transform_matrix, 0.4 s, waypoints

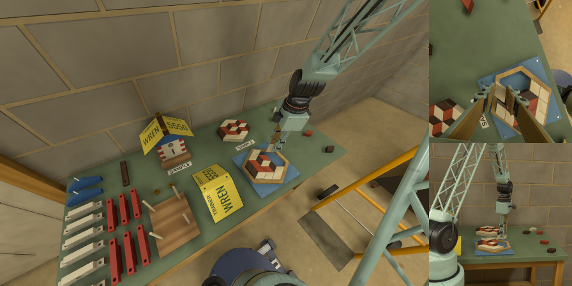R 612 232 90, 2 0 -100, -86 -51 -2, 33. Base. Camera 45 250 671, 54 34 -77, 53 -85 0
matrix: 0.512 -0.859 0.019 0.612 -0.859 -0.512 0.000 0.232 0.010 -0.016 -1.000 0.090; gripper: 0.033
base: 0.000 0.000 0.000

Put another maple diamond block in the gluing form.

matrix: 0.512 -0.859 0.001 0.599 -0.859 -0.512 0.002 0.234 -0.001 -0.002 -1.000 0.087; gripper: 0.023
